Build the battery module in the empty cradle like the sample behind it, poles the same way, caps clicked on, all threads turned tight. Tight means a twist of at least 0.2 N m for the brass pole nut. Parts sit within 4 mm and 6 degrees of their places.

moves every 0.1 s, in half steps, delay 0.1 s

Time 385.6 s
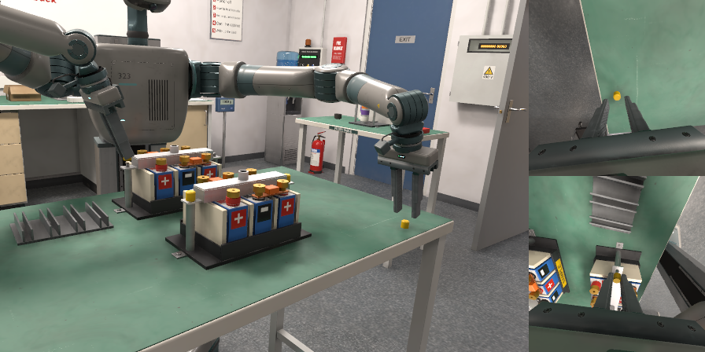C515 R419559503528593524436500577017e320477465 L593585493519597517432500574037e550510562

R500508500499500498500
R500512500
R498512501
R498512501
R499510502
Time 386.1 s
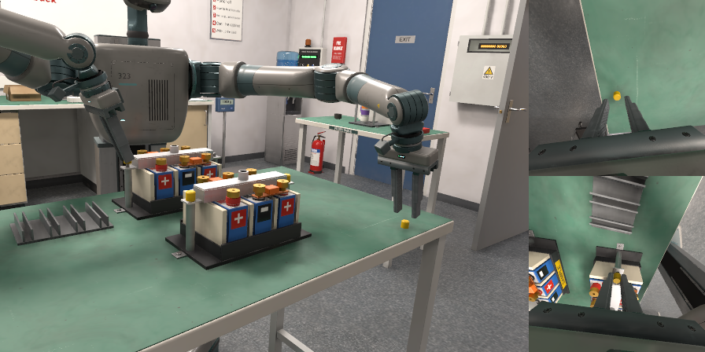C515 R419561502529593524436500577017e320478465 L593585493519597517432500574037e550510562

hold
hold
hold
R498502501
R498506501
R498510501
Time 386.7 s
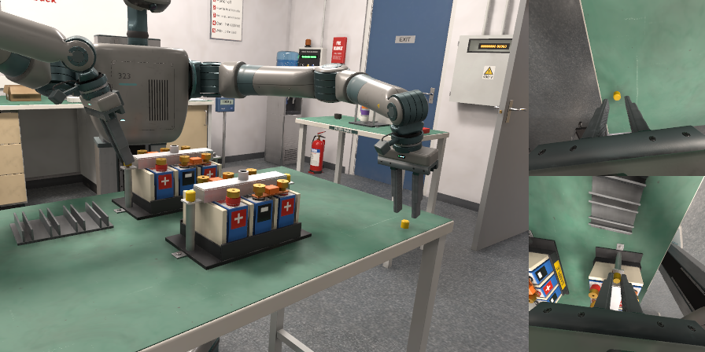C515 R419563503529593524436500577017e320479464 L593585493519597517432500574037e550510562

R498512501
R498516501
R498520501
R498524501
R498526501
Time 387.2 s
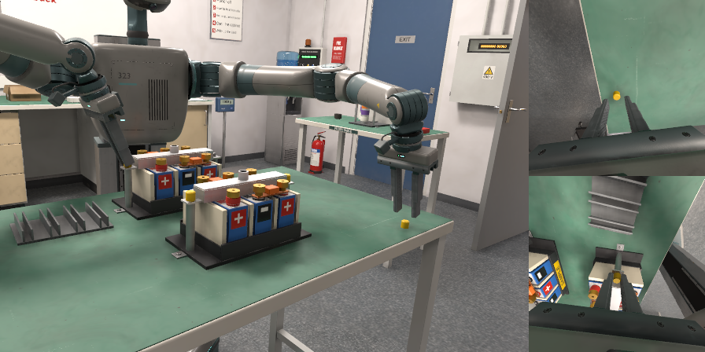C515 R419564503530592524436501577017e320480464 L592584494519597517432500574037e550510561

R498524501
hold
hold
hold
R498514501e514496498
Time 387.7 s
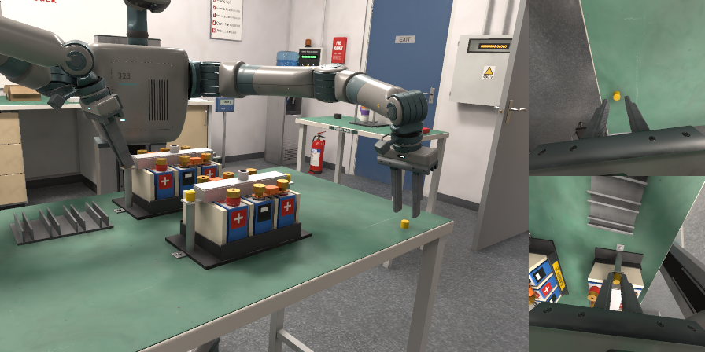C515 R419565503530592524436501577018e320481464 L592585494519597517432500574037e549511561

R498510501
R498506501
R498502501
R498498501
R498496501
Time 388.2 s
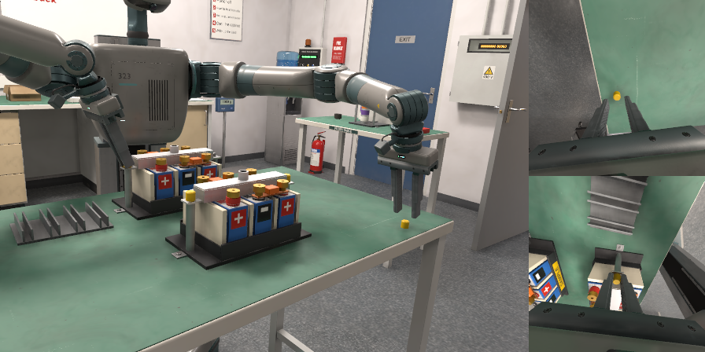C515 R419565503529592524436500577017e320480464 L593585493519597517432500574037e549511561

hold
hold
R498496501500502500510
R498496501500502500509
hold
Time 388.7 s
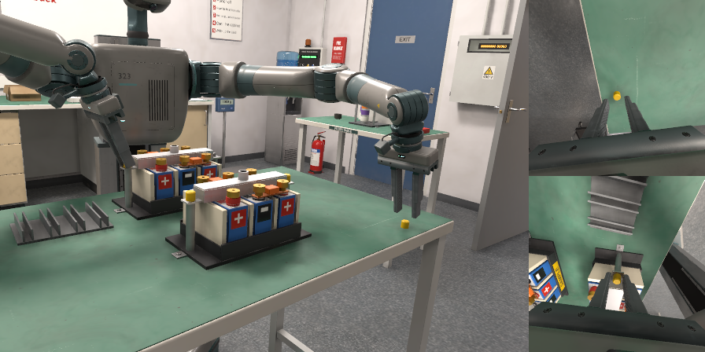C515 R419564502529593524437500577027e320480464 L593585493519597517432500574037e550510562

hold
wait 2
R497478497499500502500 L497518503
R493458483495500506500 L497536503500502500500
R484444446488500514500 L497544503
R474442408480500523524e510452518 L499538502
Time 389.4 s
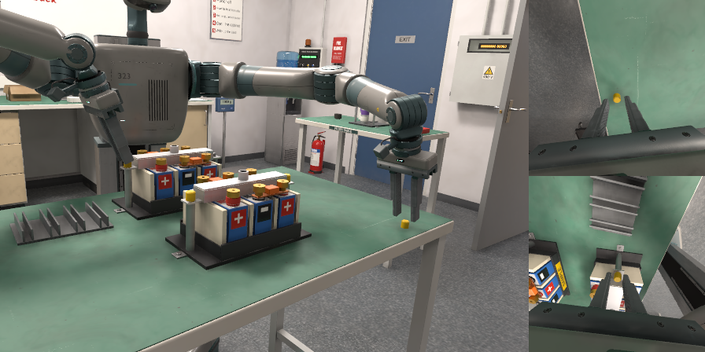C515 R418560501528594522437500578026e320478465 L592588493519597517433500574037e550512562

R466442373474500533500e522444518 L498522501
R458440356470500538500e534442517 L498510501500500500463
R462446367471500536500e540450513 L499502502
R467456391476500530500e534462509 L499500502
R477472432e529476506
